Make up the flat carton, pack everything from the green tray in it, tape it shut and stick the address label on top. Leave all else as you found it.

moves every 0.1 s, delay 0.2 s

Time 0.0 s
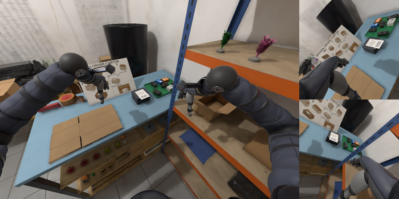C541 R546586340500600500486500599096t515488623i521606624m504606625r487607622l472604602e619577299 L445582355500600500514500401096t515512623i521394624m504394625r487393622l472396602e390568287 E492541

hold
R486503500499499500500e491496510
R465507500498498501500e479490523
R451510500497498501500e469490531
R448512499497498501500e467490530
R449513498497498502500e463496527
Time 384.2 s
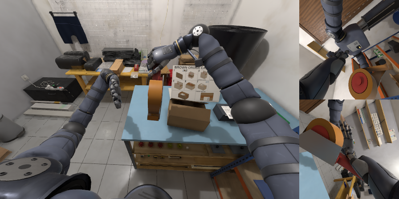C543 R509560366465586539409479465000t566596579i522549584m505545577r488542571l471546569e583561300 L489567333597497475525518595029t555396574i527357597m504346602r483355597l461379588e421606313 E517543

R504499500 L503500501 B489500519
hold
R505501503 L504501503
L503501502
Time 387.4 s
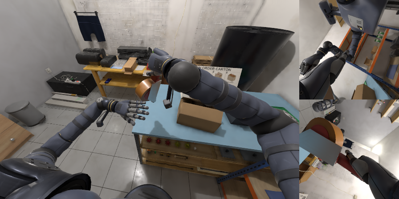C543 R520547359541524588411492544000t566596579i522548583m505545577r488542571l471546569e594566295 L496602327587549499459574553029t555396574i526357597m504346602r483355597l461379588e399612283 E517543

R509501504503515503500 L528512506492488511500e499493511
R510502506502515503500 L531511507493487510500e502492516
R511502507501515504500 L533510508493486510500
R511502507500515504500 L535509508493486509500
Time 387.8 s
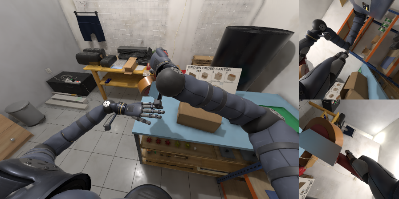C543 R524548360558521579422486561000t566596579i522548583m505545577r489542571l471546569e588567297 L506608329578562506440572536029t555396574i526357597m504346602r483355597l461379588e398610286 E517543

R511503507498514503500 L536508509494485508500
R512504508497513502500 L538507510494485508500
R512505509497513502500 L539506510494486507500e531506524
R512506510496514502500 L542506511495485507500e544521515
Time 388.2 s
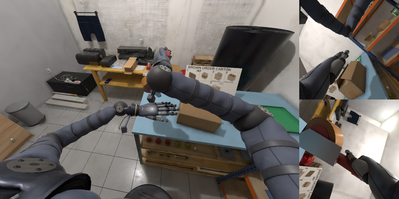C543 R530550364575524562440484578000t566596579i522547583m505545577r489542571l471546569e582567299 L522614334564575515423563511029t555396574i526357597m504346602r483355597l461379588e402607296 E517543

R513506511494514502500e488494504 L544505513495484507500e555529509
R513507512493513502500e491487503 L545504515495483506500
R514508512492513501500e491483503 L547504516494483505500
R514508513492513501500e492482502 L549503516494482505500
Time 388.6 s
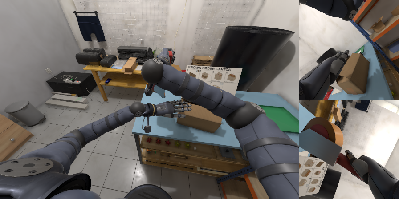C543 R536553368586529543458490590000t566596579i522547583m505545577r489542571l471546569e577565300 L541617339552583521417555487029t555396574i526357597m504346602r483355597l461379588e421614304 E517543

R514509514491512500500e490483502 L549503516495482505500e567508502
R514510514490512500500e487484502 L550503517495483504500e561495507
R514511514489511500500e485485502 L551502518495483503500e560487508
R514511514488510499500e483486501 L551501518496482503500e562485504
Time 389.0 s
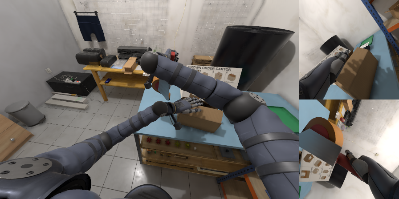C543 R543558373593532521477503597000t566596579i522547583m505545577r489542571l471546569e572557302 L561619347540588524421546461029t555396574i526357597m504346602r483355597l461379588e450621305 E517543

R514511514488510499500e480487501 L549500516496483503500e556479505
R509506508493506500500e486493500 L532500510498490502500e534482505
R502500502e497498500 L511499504500496500500e512492502
Re502500500 L500499500
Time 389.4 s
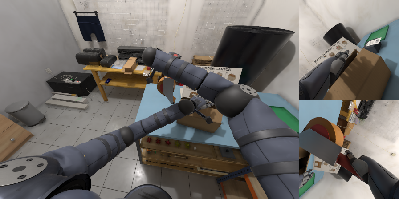C543 R549563378595531501492520598000t566596579i522547583m505545577r489542571l471546569e563551302 L580620354531592526430540441029t555396574i526357597m504346602r483355597l461379588e475614308 E517543

hold
R500499499501500501500
hold
hold
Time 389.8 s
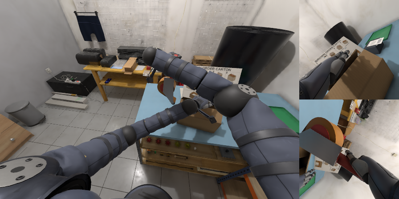C543 R549563379595531500493521598000t566596579i522547583m505545577r489542571l471546569e563550302 L583619355530592526432540438029t555396574i526357597m504346602r483355597l461379588e478612308 E517543

L500500499
R499499499501500502500
hold
hold
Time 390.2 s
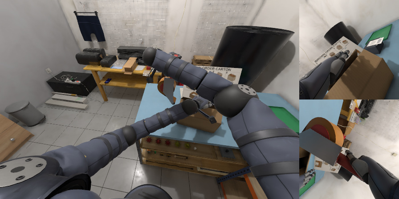C543 R549563379595531500494521598000t566596579i522547583m505545577r489542571l471546569e562550302 L583620355530592527432540438029t555396574i526357597m504346602r483355597l461379588e478612308 E517543

R499504500500500500500 L500506499
R498511501500500498500e497500500 L499512498e494500503
R498519502500500497500e496501500 L498520498e491500505
R498524502500500497500e495508501 L498525498e492505499
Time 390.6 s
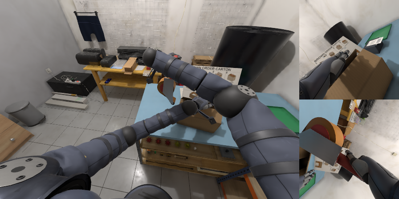C543 R549565379595531500494520598000t566596578i522547583m505545577r489542571l471546569e562551302 L583622355530592526432540438029t555396574i526357597m504346602r483355597l461379588e478613308 E517543

R498525502499500498500e495513501 L499528497
R499520501499500498500e495512501 L499526497
R500516500 L498527498
R501514500500500500500 L499525499
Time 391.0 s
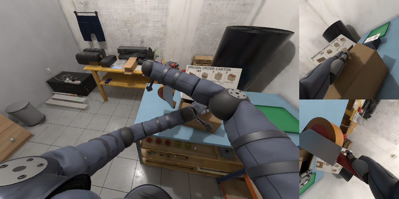C543 R549574380597525499495521598000t566596578i522547583m505545577r489542571l471546569e561554303 L583630354531591527432541439030t555396574i527355595m504346602r483355597l461379587e475614308 E517543

R502513500500500499500 L499527497l499499498
R502511499 L498525496499500501500i501503503l500499498
R501507498500500500500 L498521496m500501501l500499498
R501505499 L499518497i501503504m501502501l500499497
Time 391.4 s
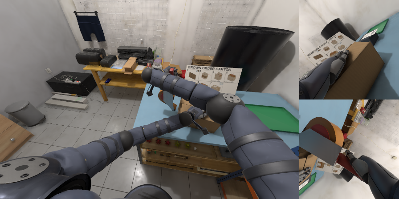C543 R549582380598522499496522597000t566596578i522547583m505545577r489542571l471546569e560558303 L583641353531591527432541439031t555396574i526355594m504346601r482355597l460377586e474617305 E517543

R501503500 Lt500501502l500499497
Li501504505l500499497
L498512498t501502503m501502502r500502503l500499497
Lt502502503m501502503l500499496
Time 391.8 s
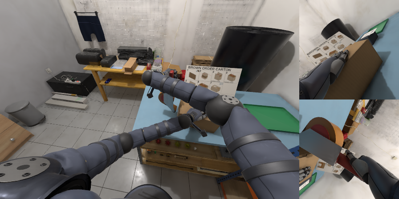C543 R550584380598521499496522597000t566596578i522547582m505545577r489542571l471546569e560560303 L583643353532590528433543439030t554395573i526355594m504344599r482353595l460376584e474619303 E517543

Lr500503504l500499496
Lt503503503i502505506r501504505l500499497
Lt503503504m501504505l500501502
Li502506506
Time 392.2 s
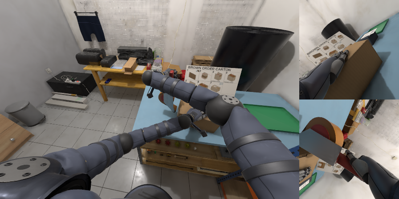C543 R549584380598522499496522597000t566596578i522547582m505545577r489542571l471546569e560560303 L583643353532590528433543439030t554395573i526355595m504344598r482353595l460375581e474619303 E517543

Lt503503504i501506507m501505506
Lt503504504i502506506m501505506r500504505l500501502
Lt504504504i502506507m501506507
Lt503503504r501505506
R502499499500500500500 Lt503503503i501506506
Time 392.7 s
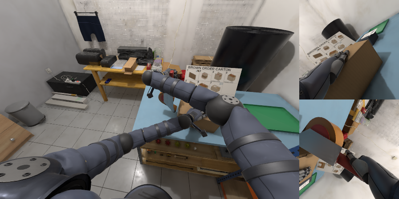C543 R550584380598522499496522597000t566596578i522547582m505545577r489542571l471546569e560560303 L583643353533590528434543439030t555396574i527356596m504345600r482354596l460376584e474619303 E517543

R506499497499500500500 Lt504504503m500506507
R510498494499500499500m500500495 Lt503503503r500505505
R514498491499500498500 Li501506506
R515497491 Lt504503502
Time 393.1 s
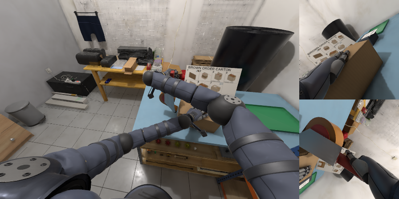C543 R551584379598520499496523597000t566596578i522547582m505545577r489542571l471546569e562560303 L583643353533590528434543439030t555396575i527356596m505346601r483354597l460377585e474619303 E517543

R515495492499500498500i500498496 Li501506506
R513491494 Lm500505506
R509486497i500498496 Lt504503502
R507482499 Lm500505505r500505505
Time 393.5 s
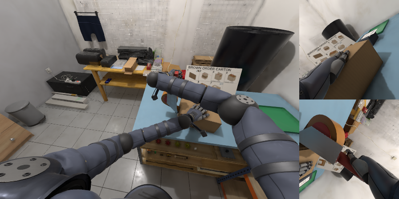C543 R555582376598520500495523597000t566598576i522547581m505545577r489542571l471546569e570560302 L583643353533590528434544439030t555396575i527357597m505346601r482355597l460377585e474619303 E517543

R506481499l500500498 Lt504502502i500506507
R506484499
R505488499m500500495 Lm500506506
R505492500 Lm500507507r500505506
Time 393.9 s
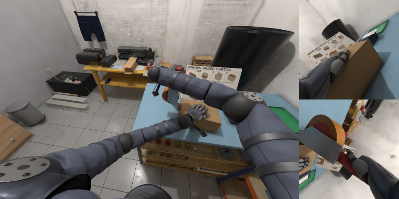C543 R556575375598521500495523597000t565598575i522547581m505545577r489542571l471546569e572556302 L583643353533590528433544439030t556396575i527357597m505346601r482355597l460377585e474619303 E517543

R505496500l500500498
hold
Lt503502501
Li500506506r500506506
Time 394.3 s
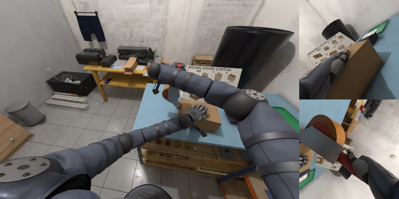C543 R556572375598521500495523597000t565598575i522547581m505545577r489542571l471546569e572555302 L583643353533590528433544440030t556396575i527357597m504346601r482355597l460377585e474619303 E517543

R506498499 Lm500507507
R507495498499501497500
R509493498499501498500 Lm500507508
R510492497500501499500l500500498
R511493496500501501500i500498496m500500495r500500495
R513495496500501503500
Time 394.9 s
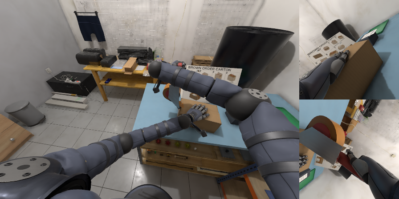C543 R557570375597523500495522597000t565598576i522547581m505545576r489542571l471546569e573554302 L583643353533590529433544440029t555396574i527357597m504346601r482355597l460377585e474619303 E517543

R514497496501500505500m500500495l500500498
R514498496502500505500
R514500497502500505500i500499495m500500495
R513501497501500505500l500500498
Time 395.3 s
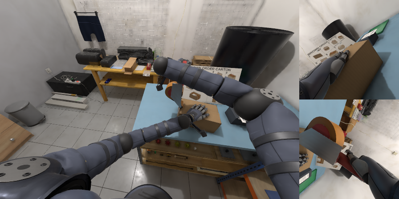C543 R562568373596528500494520598000t565597577i522546581m505544576r489541570l471545568e579553301 L583643353533590529433544440029t555396574i527357597m504346602r482355597l460377585e474619303 E517543

R513502496501500505500 Lt504503502r501505506
R513504496501500504500 Li501505505
R513505496501501504500i500499495l500500498 Lt503503502r501506506
R514504497501501505500 L498512498t503502502m501508508r501505505
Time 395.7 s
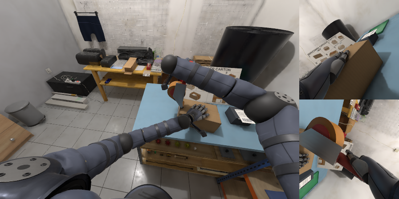C543 R566568371594534501493517598000t565597577i522546581m505544576r489541570l472545568e586554299 L583643354533590529433544440029t555396574i526357597m504346602r482355597l460377585e474619303 E517543

R516504496502500505500 L498511498t505502501
R519505494502500505500l500500498 L498508497r501506506
R521505494502500505500m500500495e523502490 L497505496t501501501
R522505494501500505500 L497503496
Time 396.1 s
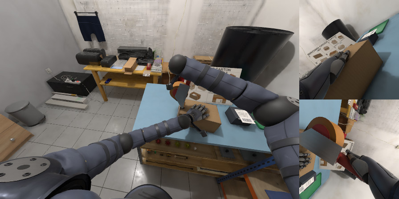C543 R573570369591542502492514599000t565597577i522545580m505544576r489541570l472545567e593556296 L583643353533590529433543439031t557397575i527357597m504346602r482355597l460377585e474619303 E517543

R522505493501500505500 L497501496t498499500i501505505
R521505493502500505500 L498499497t497498499r501505505
R521505494502500504500 L498497498t497498498
R522505493502500504500 L498496498i500501502m501504504
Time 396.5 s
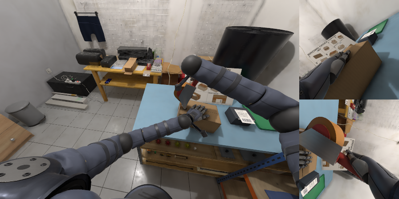C543 R580571366587549503491511599000t565597577i522545580m505544576r489541570l472544567e602558291 L582642352531591528433542439030t558398576i527358599m504348603r482357599l460377585e473619303 E517543

R519505494501500504500 L498496498i500499500
R514504496501500503500 L499496499i500497497r500500501
R508503497 Li499497496r499496496
R504502499 L500498500i499497496m500497497r499495495
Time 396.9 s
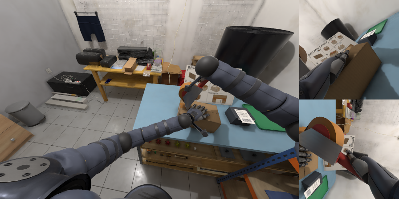C543 R590573363582557505490506599000t565597577i522545580m505544576r489541570l472544567e611560285 L581640351530591527432540439025t555396574i527360601m505352607r483361603l460377585e472619304 E517543

Lm499495494r499496495
Lm499495494
Lr500499499
Lm500498499l501501501
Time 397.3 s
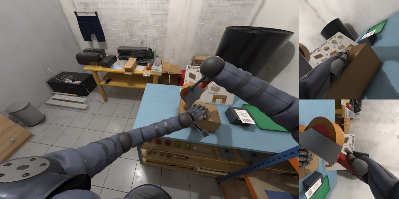C543 R592574362581559505490505599000t565597577i522545580m505544576r489541570l472544567e613561283 L581639351530592527432540439028t555396574i527357597m505350605r482356599l460377585e473619304 E517543

R500501500
L499500501
hold
Lm500500499
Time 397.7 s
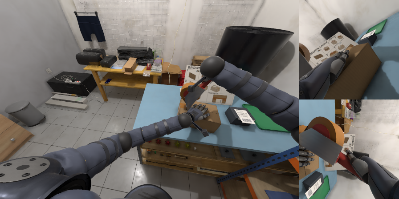C543 R592574362581559505490505599000t565597577i522545580m505544576r489541570l472544567e613561283 L581639351530592527432540439030t555396574i527357597m504346602r482355597l461378586e473619304 E517543

Ll499499499
Lm500500499
R501501500 L499500499
R506502498500500500500 L496499494m500500501
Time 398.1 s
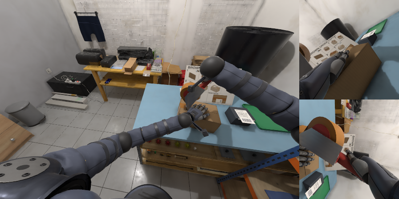C543 R592574362581559505490505599000t565597577i522545580m505544576r489541570l472544567e612561284 L581639351530592527432540439029t555396574i527357597m504347602r482355598l461378586e472619304 E517543

R513504496500500501500 L491499488
R520505494501500502500 L486499480e485511495
R527506492501500503500l500500498e520504480 L482499473e481513492
R530507491501499503500e522503477 L479498472m500500499e480513489
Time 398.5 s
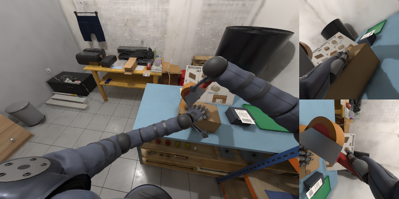C543 R594574361579561505490504599000t565597577i522545580m505544576r489541570l472544567e615562281 L579639348530592527432540439030t555396574i527357597m504346602r482355598l460377585e471620303 E517543

R530507490501499503500 L479498472e481512488
R529506490501500503500 L481498475m500500499e483510488
R528508491501500503500l500500498 L484499477e486508489
R528509492501500503500 L488500483e490506492
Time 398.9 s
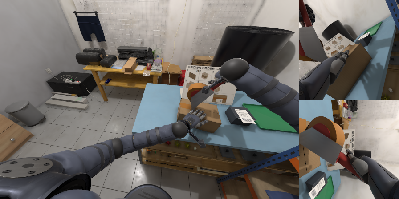C543 R604576359574566507490501599000t565597577i522545580m505544576r489541570l472544567e623563272 L572638338530592527431540439029t555396574i527357597m504347602r482355598l462377585e462625299 E517543

R528509491501500503500 L492500488
R528509491501499503500m500500495 L496500493
R529510491501499503500
R528510491501500503500
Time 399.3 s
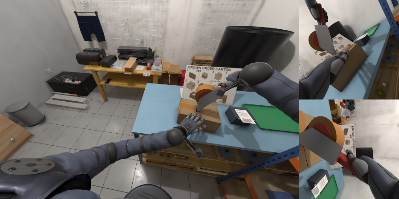C543 R617579354568573509490497599000t565597577i522545580m505544576r489541570l472544567e630566262 L565637328530592527432540439029t555396574i527357597m504347601r482355598l460377585e457628295 E517543

R528510491501500503500
R528510491501500502500
R528510490501500502500 L500500501
R527510491501500502500 L500500505
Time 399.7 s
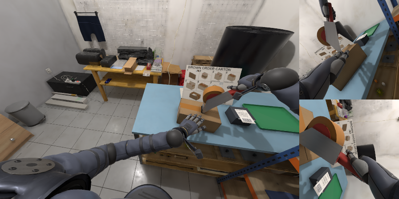C543 R629583350561578512490493599000t565597577i522545580m505544575r489541570l472544567e635567251 L565637327530592527432540439029t555396574i527357597m504347601r482355598l460377585e457628295 E517543

R526510492501500502500 L501500510
R525511492501500502500e505498482 L502500518
R524511492501500502500e505497481 L502500525
R522511493501500502500 L502501532
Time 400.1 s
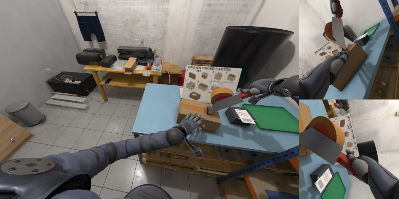C543 R640586346555583514491489599000t565597577i522545580m505544575r489541570l472544567e639568242 L565637330530592527432540439029t555396574i527357597m504347601r482355598l460377585e457628296 E517543

R521512494501500502500 L503501536
R521512494500500502500 L503502535
R521512493500500502500 L502506530
R521511492501500502500 L501512519
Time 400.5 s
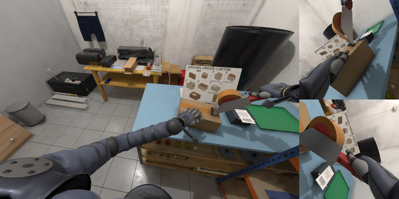C543 R649590343548586517493485599000t565597577i522545580m505544575r489541570l472544567e640567234 L566637343529592527432540439029t555396574i527357597m504347601r482355598l460377585e458624302 E517543

R521511493501499502500 L501517508
R517509494500500500500 L501518501e499502496
R512507496500500499500 L500515500m500501502e499502497
R507505499 L499513500t499500500m501501502e500502498
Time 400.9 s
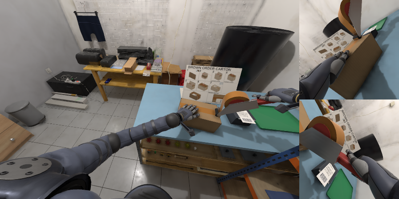C543 R656593340541589519494482598000t565597577i522545580m505544575r489541570l472544567e641567229 L566641352530592526432540439029t555396574i527357597m504347601r482355598l460377585e459622304 E517543

Lt499500501i501502503r501503503e500501500
Lm501504505r501504504l501502502
Lt500501502i501503504r501504505
R503503501 Lr501503504
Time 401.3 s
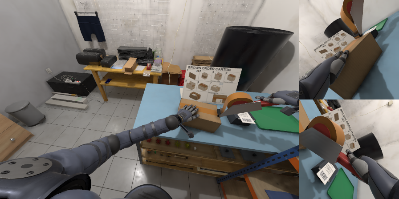C543 R660595339538590520494481598000t565597577i522545580m505544575r489541570l472544567e642567228 L567643352532590529433543440031t555395573i526354594m504344598r482353594l460376584e458623303 E517543

R506503501499500498500 Lt500501502i501504505m501505506r501503504l500502503
R510504500 Lt499501503i501505505r501505506
R515505499499500499500 Li501505505m501505506
R518506498500500500500 Lt500501502m501505506r501505506
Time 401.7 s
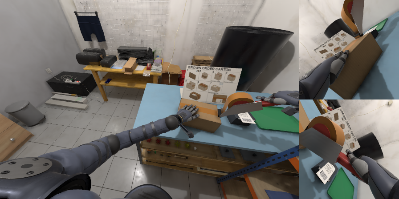C543 R661595339538590520494480598000t565597577i522545580m505544575r489541570l472544567e642567228 L567643352532590529433543440031t555396573i527354594m504344599r482353595l460376584e458623303 E517543

R515505499502500501500i500499495r499501495 Lt500501502i501504505m501505506l500502502
R512504498502500503500m500500494l500500498 Li501504505r501505506
R508506499502500505500 Lt500501502i501505506m501506506
R506509499502500506500r500501495 Lt501502502r501505505
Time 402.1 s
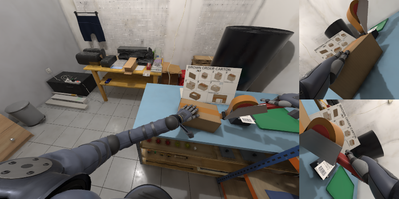C543 R668598338538590520494480598000t566596578i522545580m505543576r489540570l472544567e641568226 L567643352533590529433544440031t556396574i527356596m504345601r482354596l460377585e458623303 E517543

R505511500502500506500 Lt502502501r501504504l500501501
R505511500502500506500 Lt501501501r501504505
R501510501502500507500 Lt500500501m500506506r501505505
R498508501502500507500l500500498
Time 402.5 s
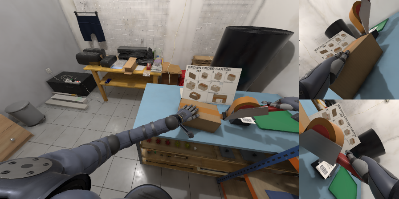C543 R671602337532592522496478597000t566596578i522545580m505543575r488540570l472544567e641569226 L567643353533590529433544440030t556397575i527356597m505346601r482355597l460378586e458623303 E517543

R493507503502500506500 Li500505505r500504504
R490506504502500506500 Lm500506507r501505505
R490508504502500506500 Lt501501501m500507508l500501500
R493511503501500505500 Lt500501501
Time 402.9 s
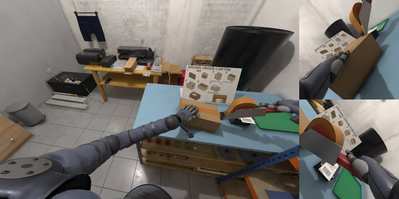C543 R669607338525594525497475597000t566596578i522545580m505543575r488540570l472544567e641570225 L567643353533590529433544440030t556396575i527356596m504346601r482355597l460378586e458623303 E517543

R493514503501500505500i500499494r500501495 Lm501506507r501505506
R494515504 Lr501505506l500499500
R495516503 Lt501500500m501507507l500499499
R496514503r500501495l500500498 Lt499500500m501506507l500500501
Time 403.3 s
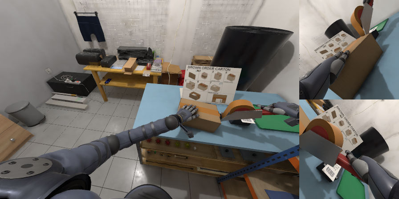C543 R668612338523594526498474597000t565595579i521544581m505542576r488540570l472543567e640571225 L567643353533590530433544440030t555396575i526357597m504346601r482355597l460378585e457623303 E517543

R498503502499500499500 Lt501500500i501505506m501507507
R501491501498500494500i501499494
R505480499496500490500 Lm501506506
R509474497495500488500 Lm500507507
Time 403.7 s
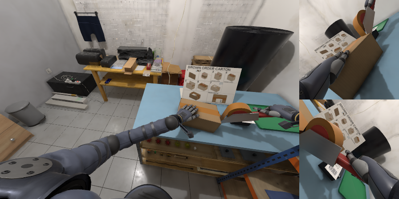C543 R668616338525594525497475597000t566596579i521544580m505542576r488540569l472543567e640573226 L567643353533590530433544440030t555396574i527356596m504346601r482355597l460377585e457623303 E517543

R511468496495500487500 Li500505505
R512463496495500487500e502487502
R510458498495500488500e502485505 L498508499r501506506l500501500
R505455499496500489500 L498504499m500507508
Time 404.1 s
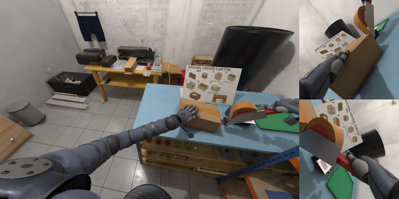C543 R672605336544588518493483598000t566596578i522543580m505542575r488540569l472543567e641570226 L567643353533590530433544440030t556396574i527356597m504346601r482355597l460377585e458623303 E517543

R497454502497500491500 L499494499l500500499
R488454504497500493500 L499484499t499500500
R481454506498501494500 L499474499
R479456507498501495500 L499467499i500497497m500499499r499497497
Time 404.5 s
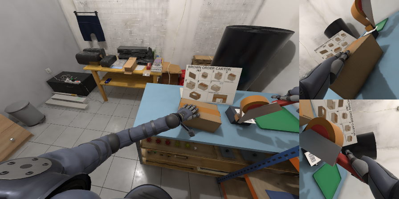C543 R674583336561578513490492599000t566596578i522543580m505542575r488540569l472543567e641564228 L566640352531591528432542439026t556396575i527360600m504350606r483359601l460378585e458622304 E517543

R482464506498500496500 L499472499i500496496m500495494r499495495
R487475503499500498500 L500482500m500494494
R493487501500500500500 L500490500e501494504
Li500499499m500499498r500499499e499496502
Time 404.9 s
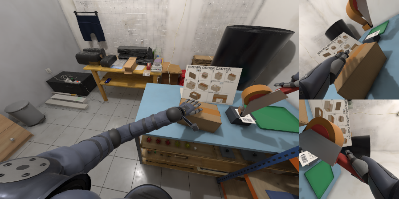C543 R667566338568572510490497599000t566596578i522543580m505542575r488540569l472543567e641560236 L567628352530592527432540439028t555396575i527358598m504349605r483357599l460377585e460618308 E517543

R500499500500500501500 Lm500499498
Lm500498497
Lm500497497
hold
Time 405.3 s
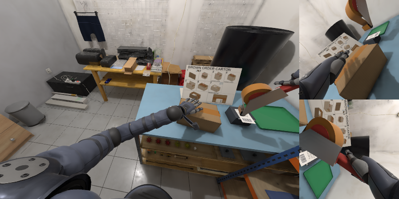C543 R666565338569572509490497599000t566596578i522543580m505542575r488540569l472543567e640560237 L566627352530592527432540439029t555396575i527356597m504348605r482355597l460377585e460617309 E517543

R498498499
R498498498 Lm500499498
L499500499m500500499
Lm500501501
